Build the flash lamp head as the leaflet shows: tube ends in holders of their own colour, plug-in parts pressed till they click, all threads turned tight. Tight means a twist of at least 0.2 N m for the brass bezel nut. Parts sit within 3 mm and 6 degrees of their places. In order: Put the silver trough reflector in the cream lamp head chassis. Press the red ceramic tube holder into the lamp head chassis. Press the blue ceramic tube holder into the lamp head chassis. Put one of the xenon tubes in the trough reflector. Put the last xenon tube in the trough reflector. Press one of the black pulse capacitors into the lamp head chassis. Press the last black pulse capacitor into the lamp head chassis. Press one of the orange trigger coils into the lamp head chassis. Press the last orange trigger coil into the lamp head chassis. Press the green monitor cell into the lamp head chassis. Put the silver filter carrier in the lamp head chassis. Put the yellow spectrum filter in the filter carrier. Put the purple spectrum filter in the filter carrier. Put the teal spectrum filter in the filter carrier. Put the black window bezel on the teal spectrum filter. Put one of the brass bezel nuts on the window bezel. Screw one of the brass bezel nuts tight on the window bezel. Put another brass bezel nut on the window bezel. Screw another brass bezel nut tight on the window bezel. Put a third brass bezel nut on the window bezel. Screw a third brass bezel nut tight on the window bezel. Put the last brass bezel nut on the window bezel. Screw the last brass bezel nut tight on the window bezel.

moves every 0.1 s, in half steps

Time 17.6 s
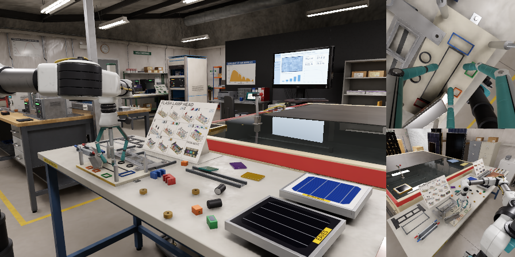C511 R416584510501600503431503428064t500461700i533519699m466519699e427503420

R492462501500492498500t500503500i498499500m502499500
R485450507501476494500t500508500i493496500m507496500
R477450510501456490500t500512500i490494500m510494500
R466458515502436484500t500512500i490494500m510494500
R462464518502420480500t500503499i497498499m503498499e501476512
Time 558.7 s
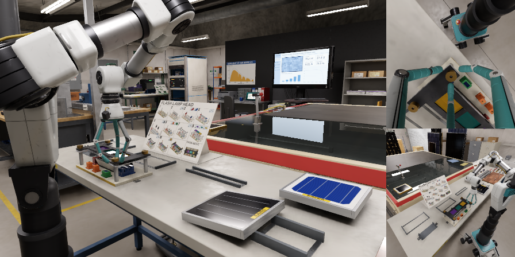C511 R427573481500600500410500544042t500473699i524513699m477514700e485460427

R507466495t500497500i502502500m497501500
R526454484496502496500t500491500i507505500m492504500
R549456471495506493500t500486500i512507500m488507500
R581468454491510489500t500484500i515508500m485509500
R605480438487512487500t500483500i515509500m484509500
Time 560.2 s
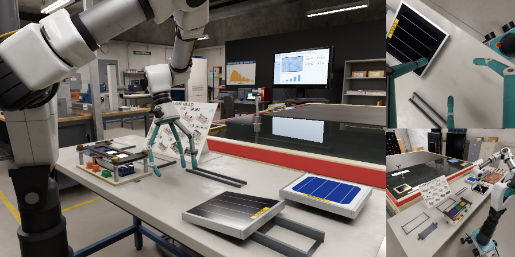C511 R486571446522595479426531559115t500436699i555532700m444532700e495454391

R616532429488512481500
R605534436490510483500e520532464
R579536452493508487500e523542466
R553536467495506491500e525546474
R528526483
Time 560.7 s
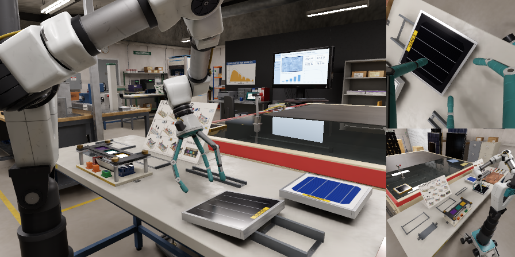C511 R507578434529591471433541562115t500436699i555532700m444532700e499460384

hold
hold
R496498502500500498500
hold
hold
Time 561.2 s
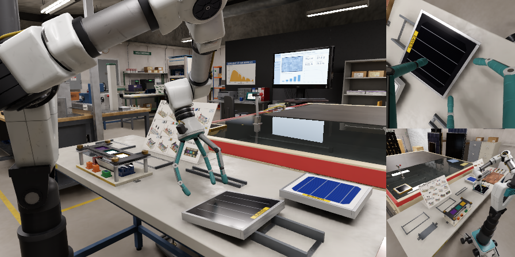C511 R508580433530591470434542562115t500436699i555532700m444532700e500462384

R498498502
R498502500
R496512500e509520491
R496524498e517540486
R496538498e521552490
R500544498
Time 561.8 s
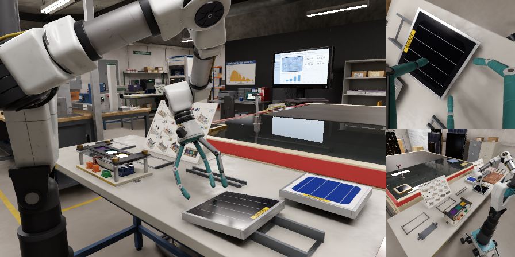C511 R508583433530591471434542562115t500436699i555532700m444532700e502466383

R500544496
R502536496
R503526494e509526493
R505516492e510530481
R507508493e511532471
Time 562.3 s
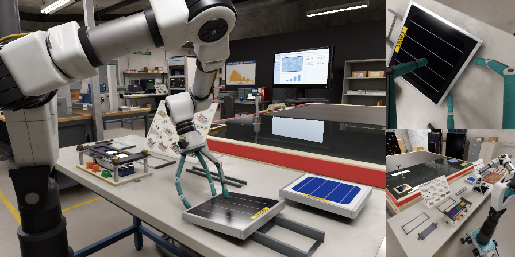C511 R509590431530591470434542562115t500436699i555532700m444532700e504473383

R509502491
R511500487
R516498483
R520498480
R524498476
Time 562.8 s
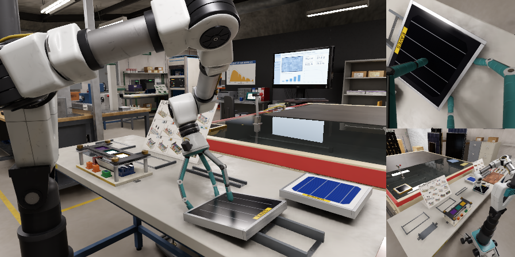C511 R512591429530591471434542562116t500436699i556533700m444533700e505475378

R527498473e500508462
R529498471e503522448
R531498469e503530446
R531498469m500499499
R531500469
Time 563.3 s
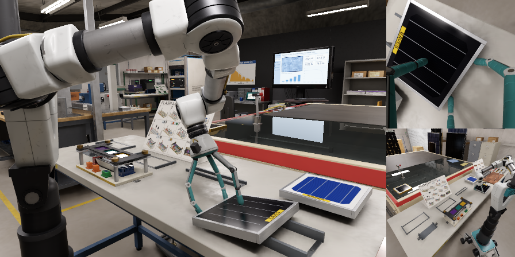C511 R518591423530591471434542562116t500436699i556533700m444533700e505479369

R529498471i501498500
R527498474m500499500
R522498478
R518498484i500498500
R516498485m500499501
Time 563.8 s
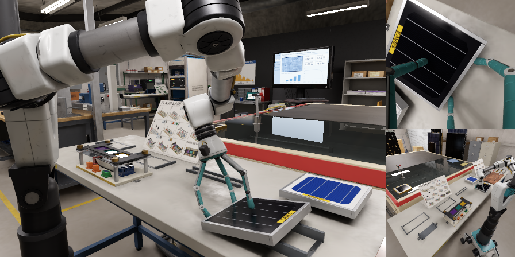C511 R524591418530591471434542563116t500436699i556533699m444533699e505479363

R513496489
R511492489
R509486489
R509478489m500498500
R509474489
